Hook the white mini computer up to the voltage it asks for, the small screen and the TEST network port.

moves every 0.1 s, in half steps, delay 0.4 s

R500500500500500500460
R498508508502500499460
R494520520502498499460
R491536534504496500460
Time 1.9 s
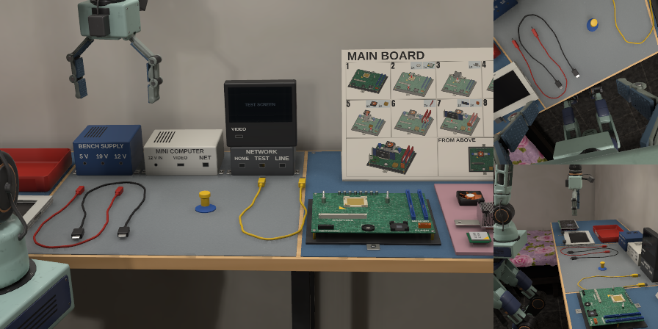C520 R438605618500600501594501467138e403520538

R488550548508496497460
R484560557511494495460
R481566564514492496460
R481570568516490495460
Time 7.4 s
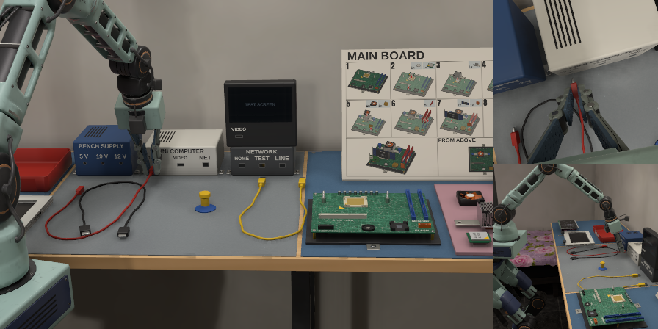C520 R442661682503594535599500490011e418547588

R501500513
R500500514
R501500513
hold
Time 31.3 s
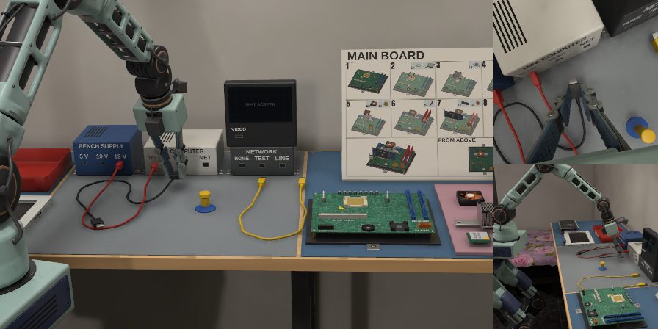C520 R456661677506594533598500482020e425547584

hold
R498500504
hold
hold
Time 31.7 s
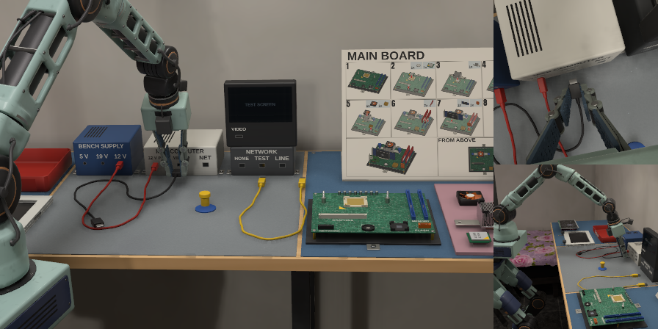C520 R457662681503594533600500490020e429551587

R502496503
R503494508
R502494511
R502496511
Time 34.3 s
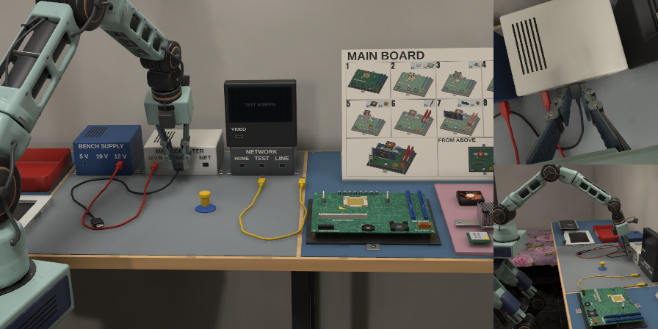C520 R457661687504594534600499490020e428554590

R499500498498500501513
hold
hold
hold
R502496499500500500494
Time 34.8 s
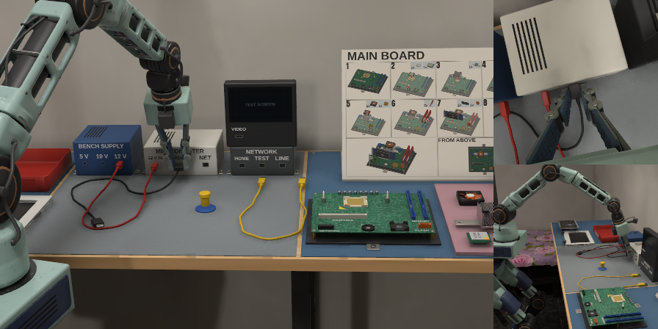C520 R457661687504594534600499490020e428554590

R502480492
R509466485
R537468477500502500500
R566482470500504500500
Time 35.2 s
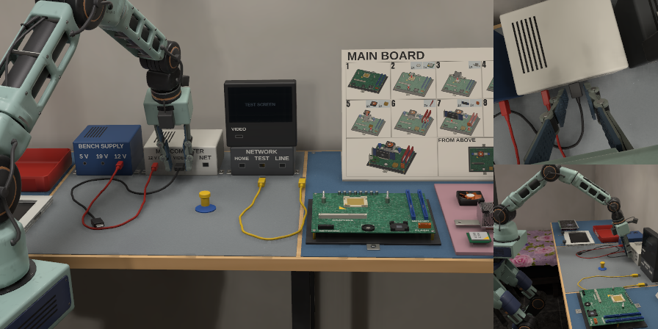C520 R457661687503594533600500490032e429554590

R589498468500504500500
R599506469500506500500
R603512469500506500500
R599512469500506500500
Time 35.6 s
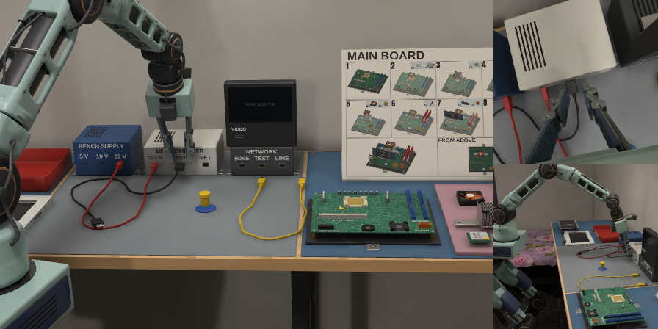C520 R465655682504594534599500489027e431551585

R591510471500506500500
R583508474500506500500
R564506479
R543504485
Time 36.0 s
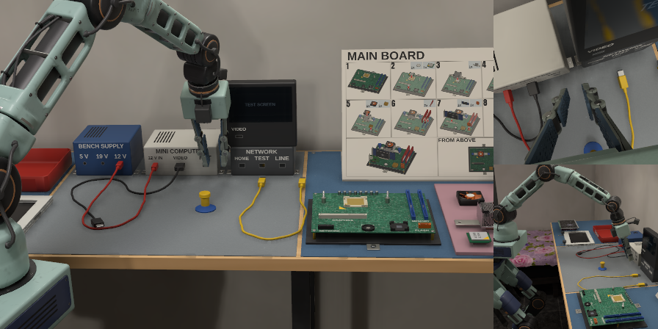C520 R484656676505594534599500485027e442555583

R522502493
R509500499
hold
hold
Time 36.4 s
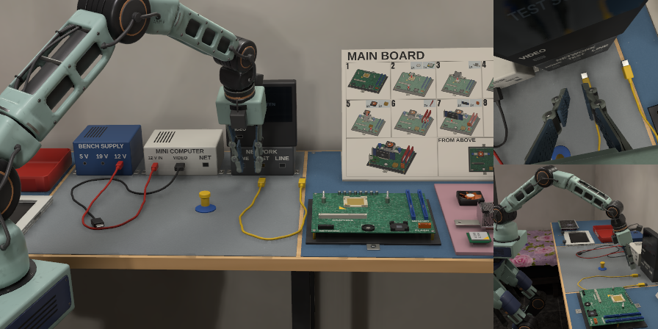C520 R500658671506594533598500482027e449559581

R505512504500498500500
R510524508500496500500
R510532508500494500500
R508532505
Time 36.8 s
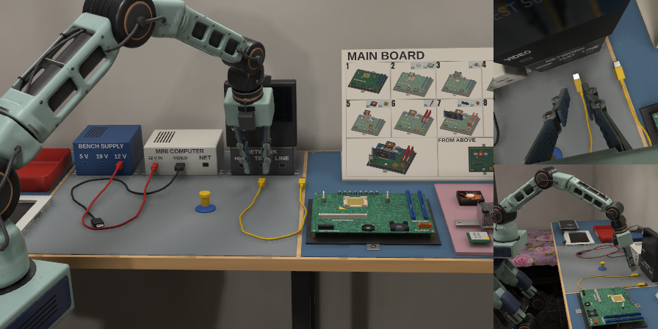C520 R502658671506594534598500482027e449560581

R504526502
R501520502
hold
R500504500
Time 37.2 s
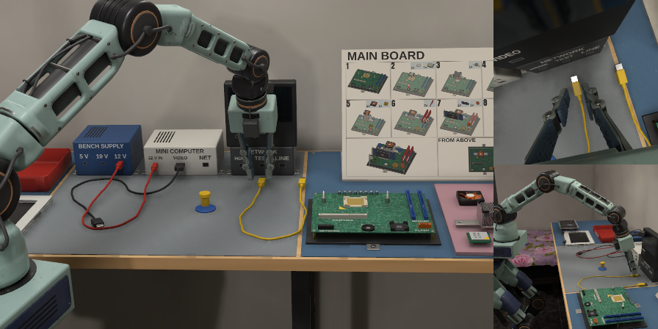C520 R503664672505594534599500485027e452565583

hold
R500502500500500500473
hold
hold
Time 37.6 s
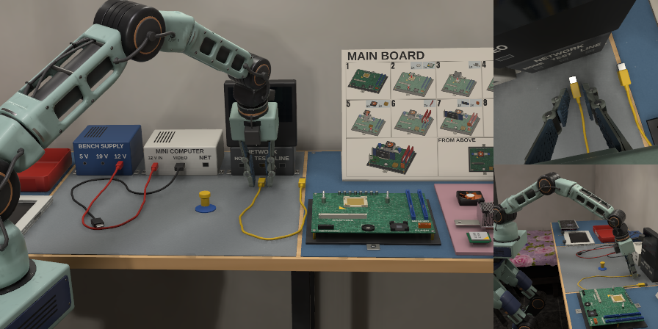C520 R504666672505594534599500485027e452566583

hold
hold
hold
hold
hold
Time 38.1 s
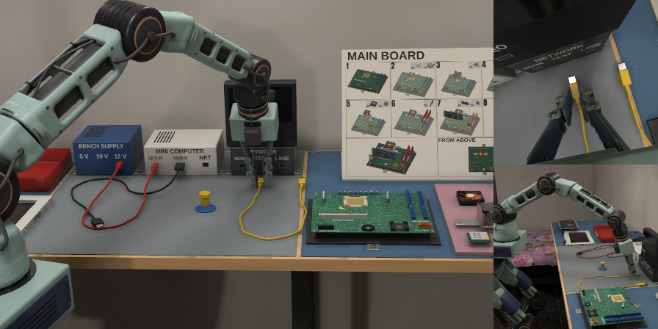C520 R504667672505594534599500485014e452566583

R498484501
R493470500
R471464502500498500500
R447472505
R423482508500496500500
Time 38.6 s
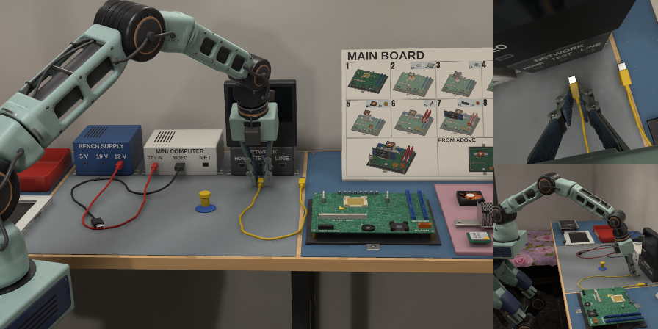C520 R504666672505594534599500485014e452565583

R409492510
R407500509498496501500
R411504509498496501500
R429510514
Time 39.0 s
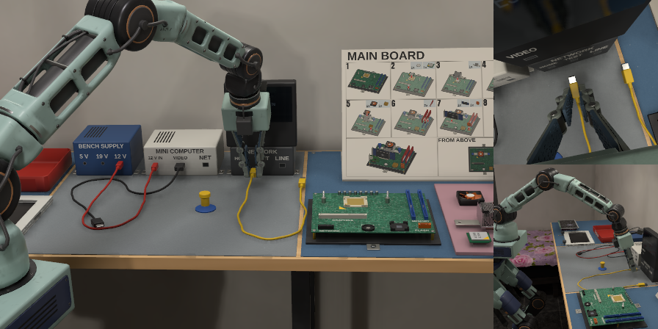C520 R495660673505594534599500487014e446558582

R448512518500498500500
R472510523
R490504522
R502500515
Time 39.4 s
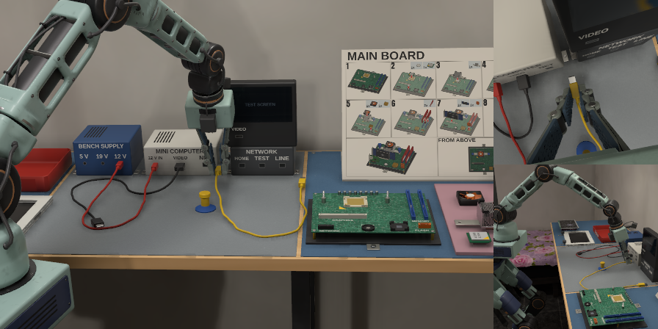C520 R476660675504594534599500489014e437552583

hold
R500500500
hold
hold
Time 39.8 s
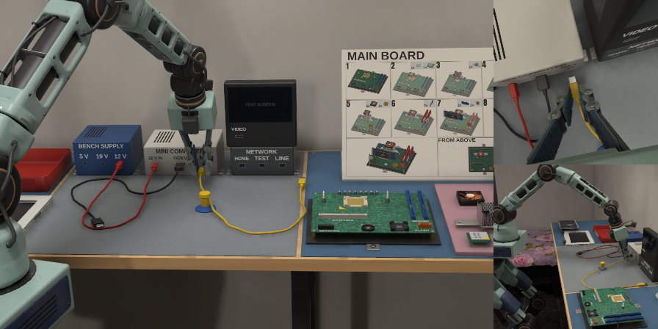C520 R471662679504594534599500490014e436554586

R503498508
R502496515
R502498515
R502498515
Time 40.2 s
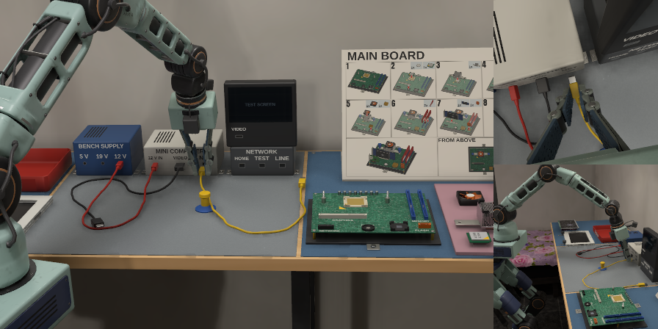C520 R471662679504594534599500490014e436554586

R501500513
R501502513
R500500512
hold
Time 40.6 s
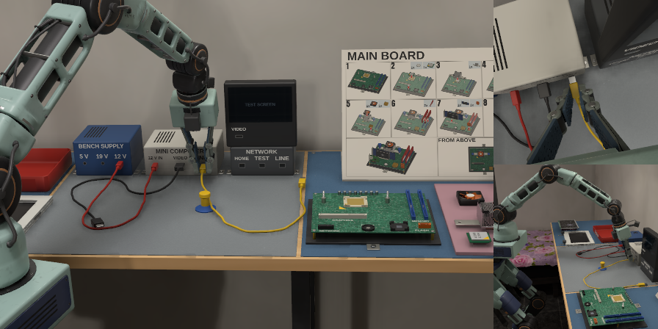C520 R471661683504594533599500490014e436556587

hold
hold
R500500512503500501500
R501500516504500500500
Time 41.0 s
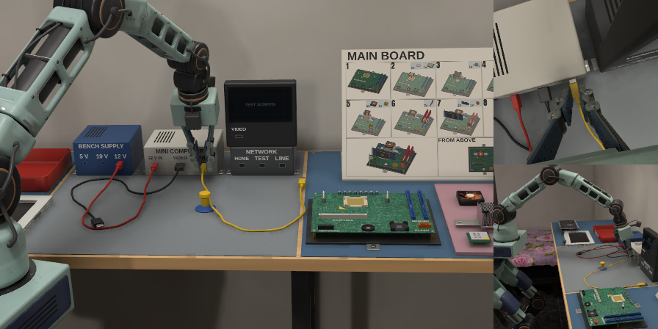C520 R472661684504594533599500490014e436557589

R502500522
R502500525506500499500
R502498529
R503498527
R502498529506500499500
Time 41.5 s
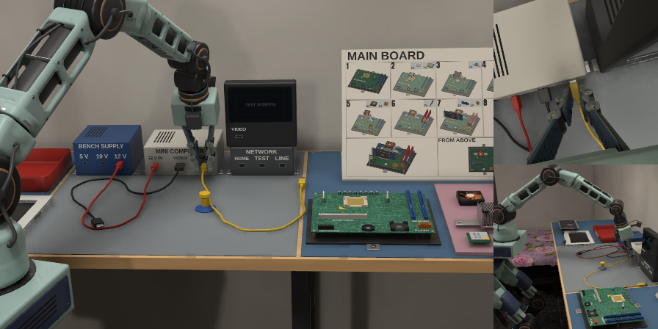C520 R472661684503594533600500490014e436558589

hold
hold
R501498521506500499500
R501500513504500500500
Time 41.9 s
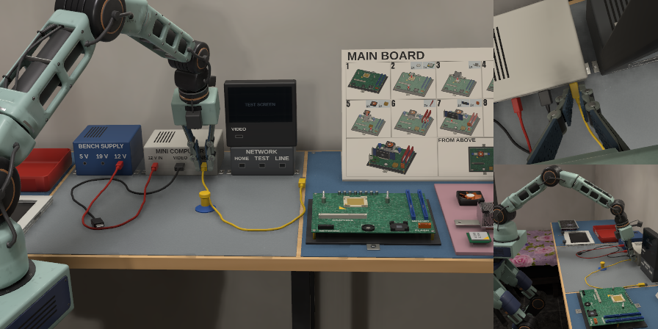C520 R472661685503594533599500490014e436559590

R500500504
R499500498502500499500
R498500497
hold
hold
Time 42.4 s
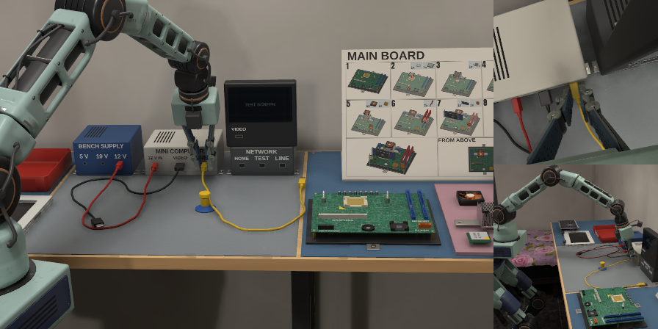C520 R472661685503594534599500490014e436558589

R499500498498500501513
hold
hold
hold
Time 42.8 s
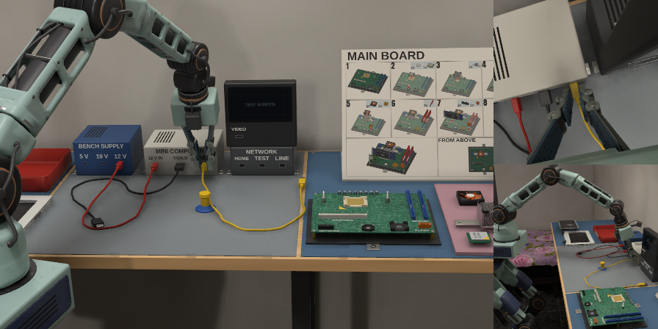C520 R472661685504594534599499490014e436558589

R500488496500500500503
R497470488
R491464478500506500500
R482472471500518500500
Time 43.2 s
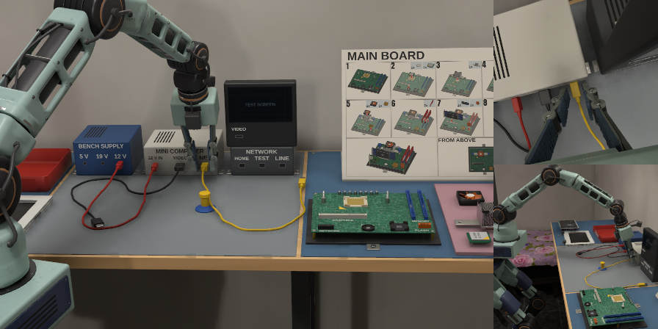C520 R471661685504594534599500490027e436558589

R473484468500528500500
R468492468500536500500
R469498470498538501500
R470502471497538499500
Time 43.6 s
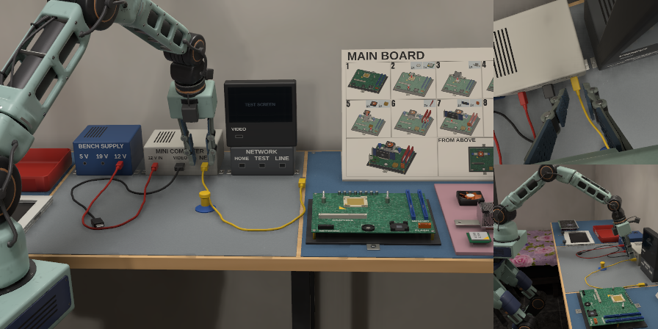C520 R469655681506594534599500484030e432551585

R473502472497538499500
R473502472498540501500
R476500473498540501500
R474502474498538501500
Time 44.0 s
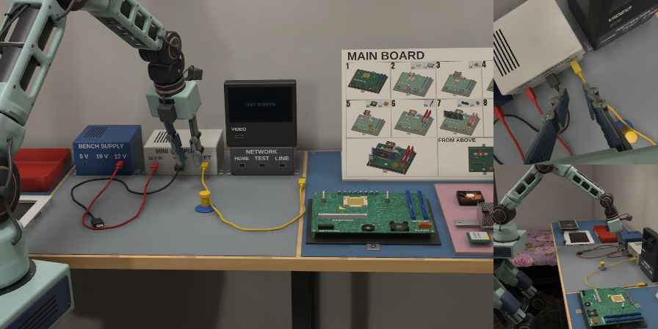C520 R463655674514594530591500458030e421544583

R473502476498538501500
R476502477498538501500
R478500476498538501500
R478500476498538501500
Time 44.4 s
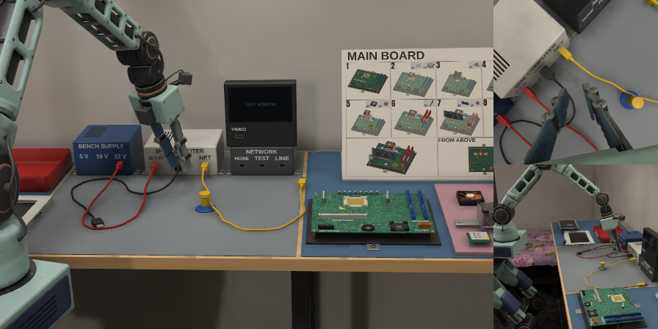C520 R456655667522595523572500431030e410542584

R476502477498538501500
R476504477498538501500
R479502478500538500500
R479502478500538500500
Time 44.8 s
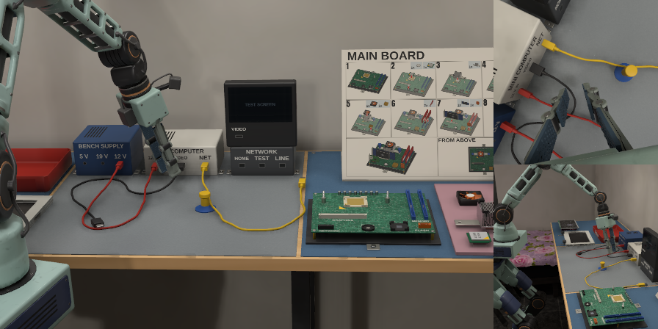C520 R452655663526595516553500415030e402541584

R476502477499538503500
R476502477499540503500
R479502478500538500500
R477502479500538500500
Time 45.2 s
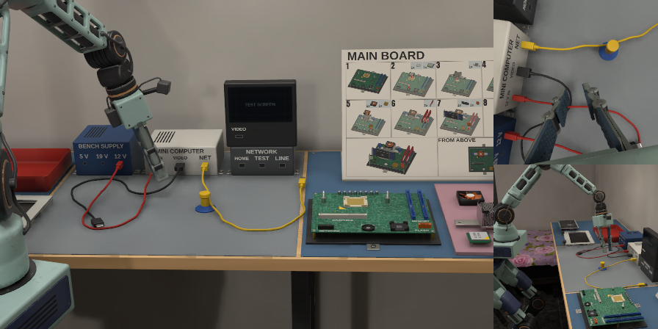C520 R447656658529595508526500404030e394542585

R476502477499538503500
R476502477499538503500
R478502476501538502500
R476502477501538502500
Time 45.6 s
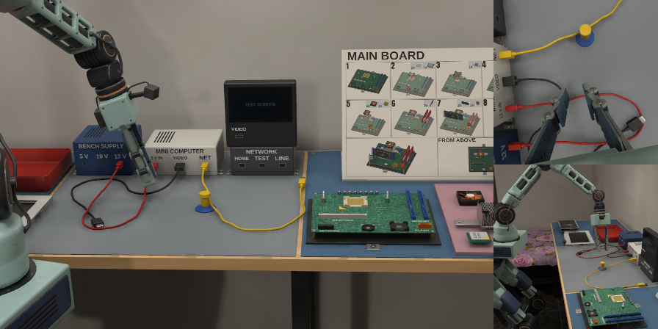C520 R442656652529596499493500400030e389543586

R476502477501538502500
R475504475500538500500
R474502474498538501500
R472502475501538502500
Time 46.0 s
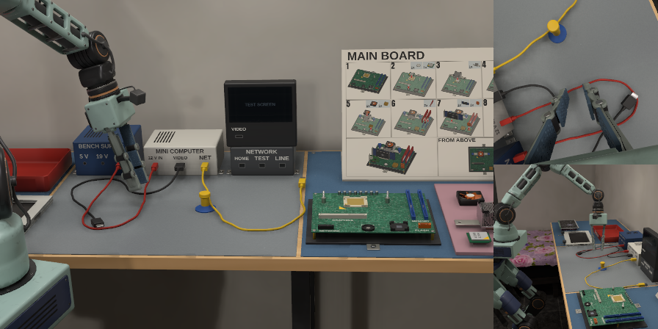C520 R437657648526596492469501405030e385544586

R474502474501538502500
R473502472501538502500e481502496
R471502473501538502500
R468502471501538502500
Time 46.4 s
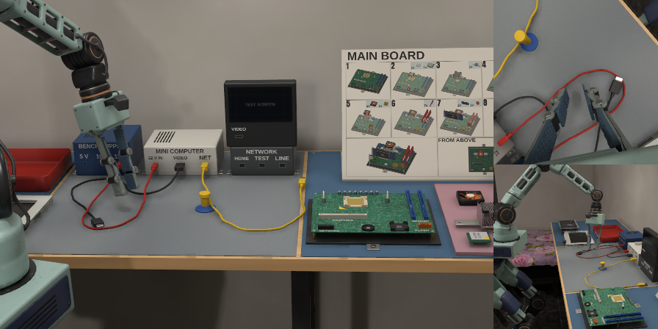C520 R431657641521597485440501420030e382544585

R468502468501536502500
R470504471501534502500
R473504472500528500500
R476502477500518500500
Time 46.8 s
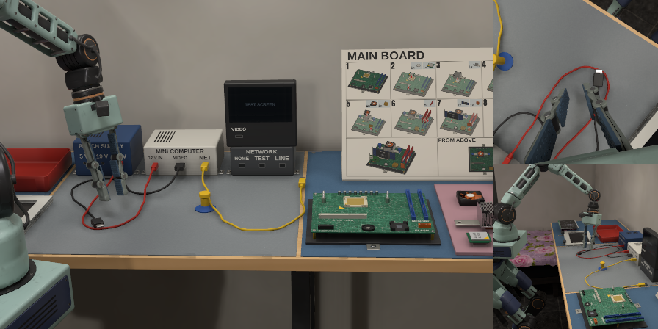C520 R425658636516597481422500438030e378544584

R482500483500508500500
R493500493500504500500
hold
hold
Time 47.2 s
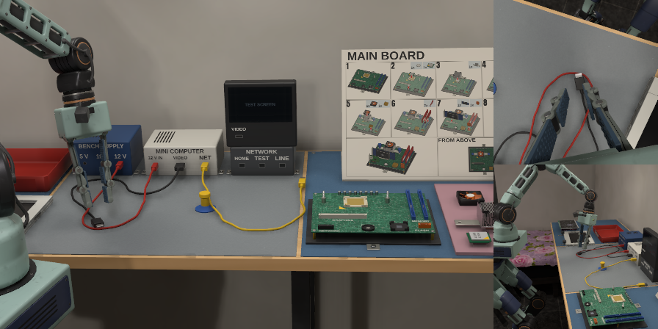C520 R419658630511597479411501455030e375542580

hold
hold
R501504502
R501510502
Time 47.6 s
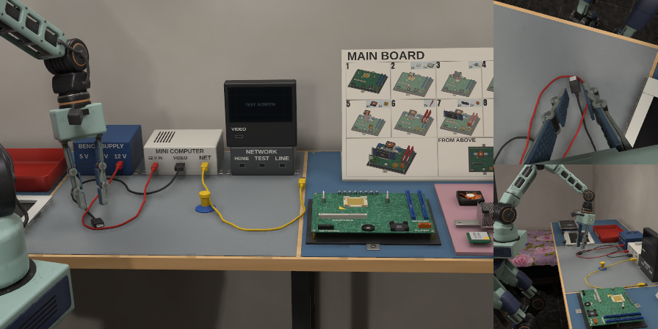C520 R419658629511597479410501456030e375542580

R501512502500502500500
R501510502
R503510501500502500500
R503510501498502501500
R503510501
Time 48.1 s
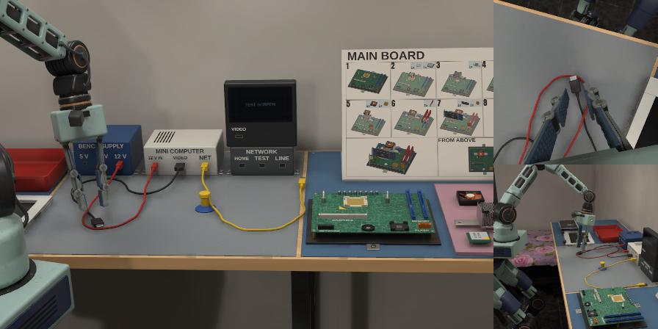C520 R419660629511597478410500457030e375543581

R501510502501502502500
R500512500
R500512500
R500510500
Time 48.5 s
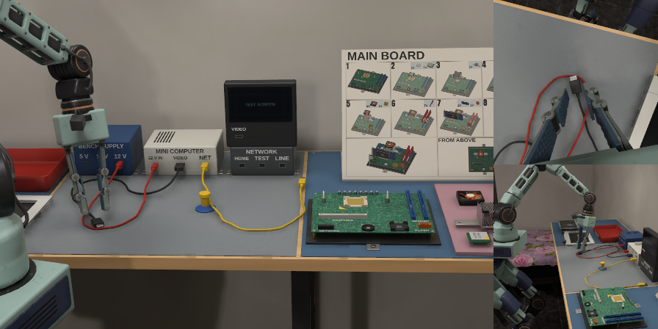C520 R419662630510597477409500458030e375544583

R500510500
R501510497
R502508496
R502508496
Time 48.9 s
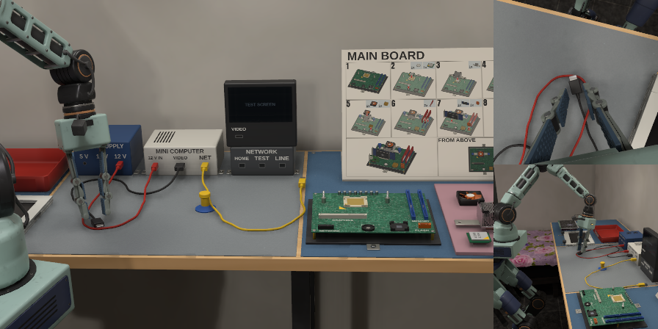C520 R419665630509597478409499459030e375545584

R501508494
R501508494
R500500500
hold
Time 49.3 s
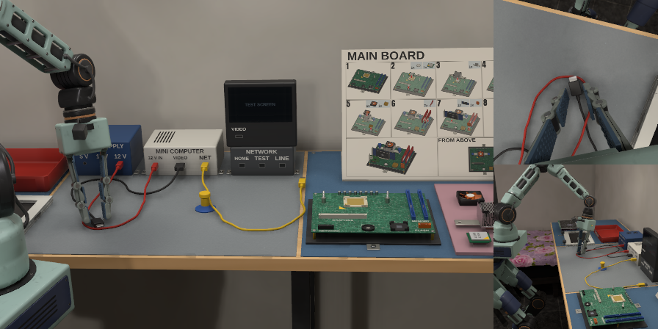C520 R420666629509597478409500459030e375546584

hold
hold
hold
hold
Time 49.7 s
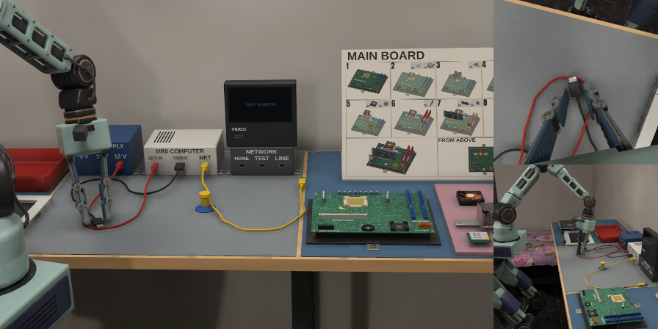C520 R420666629509597478409499459030e376546584

R499500498499500498470
hold
hold
hold
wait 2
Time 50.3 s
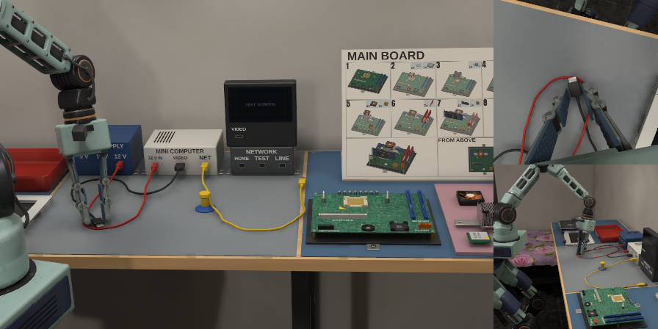C520 R419666629510597478409500459020e375546584

hold
hold
R503492498500496500500
R507484496500490500500
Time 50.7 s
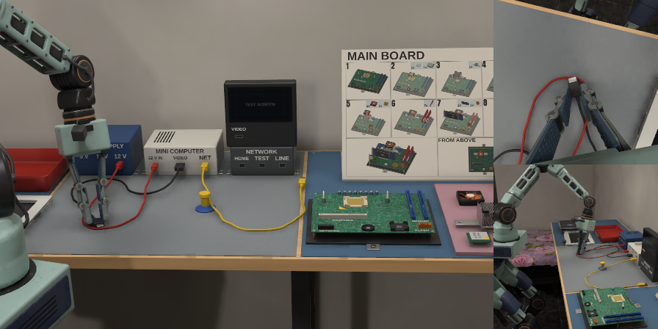C520 R419666629510597478409500459020e375546584

R508480495500480500500
R511480495500474500500
R518482498500468500500
R523484500500464500500
R528488499498464501500
R532492501500464500500
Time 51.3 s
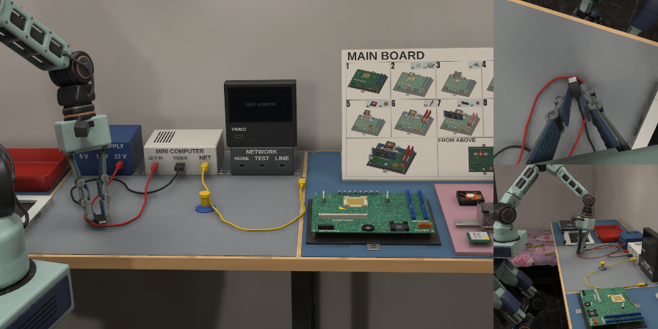C520 R421663628512597479414500449020e376543581

R537494503500462500500
R541494505500462500500
R541494509501464502500
R543494513501464502500
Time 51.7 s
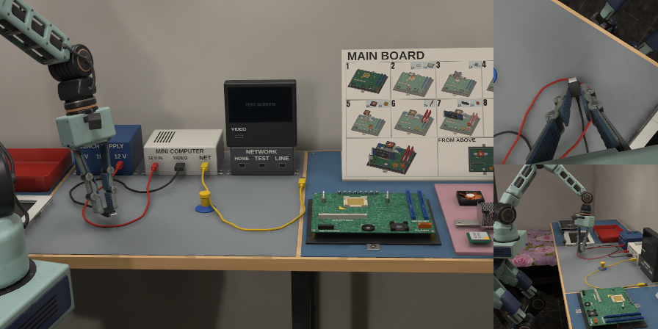C520 R426660628517597483430500429020e379539578

R545492519500464500500
R543490527500464500500
R542488533500464500500
R543486535500462500500
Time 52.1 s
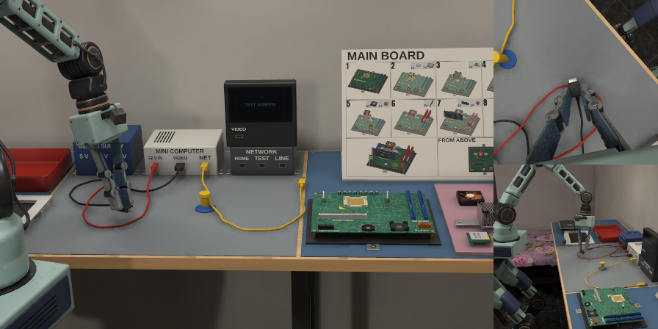C520 R435659630520597489453500412020e385537577

R541484538502462499500
R541484543502464499500
R542482544500464500500
R541482543501464502500
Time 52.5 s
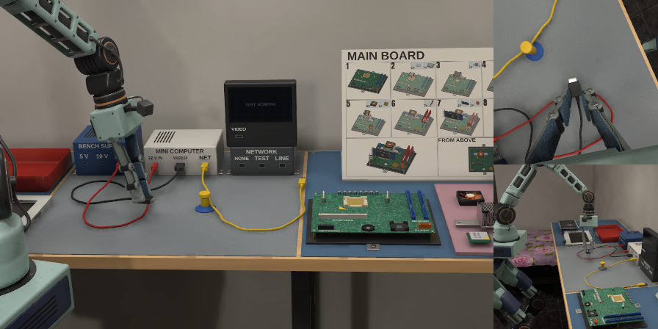C520 R444657636522597495479500402020e391537579

R541482543501462502500
R541482543500462500500
R539482544500462500500
R539480544500464500500
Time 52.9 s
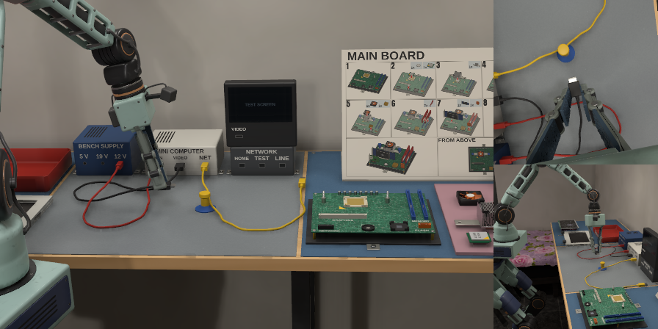C520 R453653645523597501506500400020e399538581

R541480543500464500500
R542482540500464500500
R542484537501462502500
R543486535501462502500
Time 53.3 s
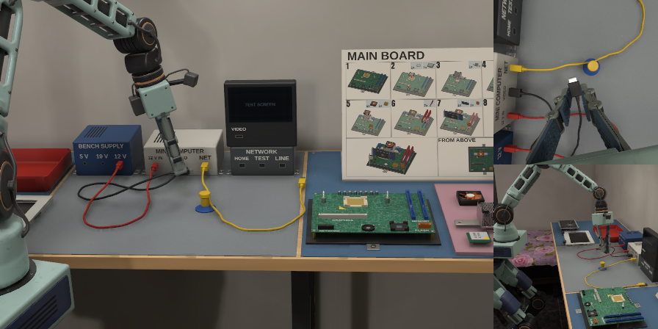C520 R463648656521597508537500407020e407541583

R544490529500464500500
R545492523500464500500
R545496519500462500500
R545498515500462500500
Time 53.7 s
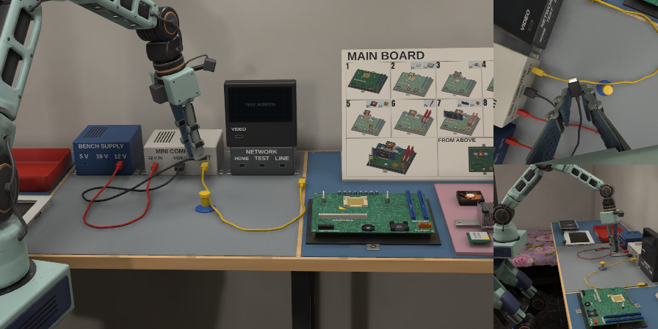C520 R472645664517598513561500421020e416545585

R540500515502464499500
R537500514501464502500
R532500518500464500500
R526502519500464500500
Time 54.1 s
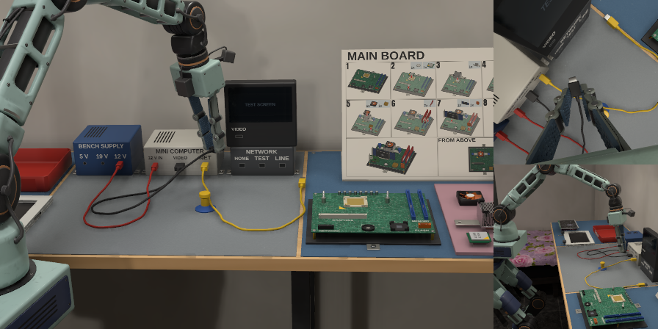C520 R481643668513598517579500438020e426549586

R518502522500464500500
R514500522500464500500
R509500522500468500500
R506502520500476500500
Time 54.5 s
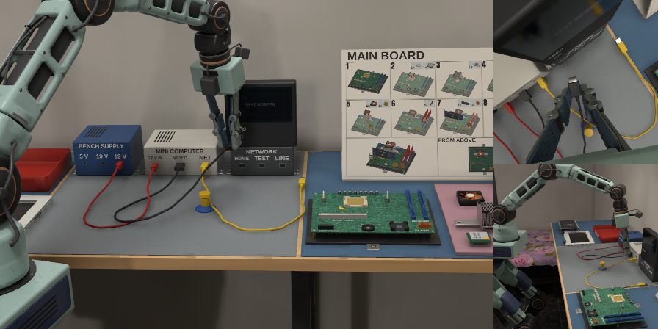C520 R489643672508598520593500462020e435555587

R502502518500488500500
R501500513500496500500
R500500507
hold
